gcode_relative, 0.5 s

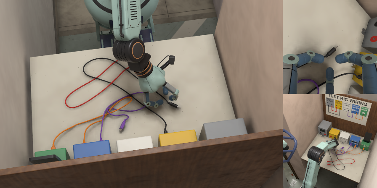R 519 76 35, 32 44 -84, 95 -16 27, 28, tips 0 -22 132, 19 11 132, -19 11 133. Base. Camera 1126 -98 1328, -44 6 -90, 16 99 -1

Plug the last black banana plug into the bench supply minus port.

G91 G1 X10.1 Y15.8 Z-13.4 A0.0 B0.0 C0.0 S28.6
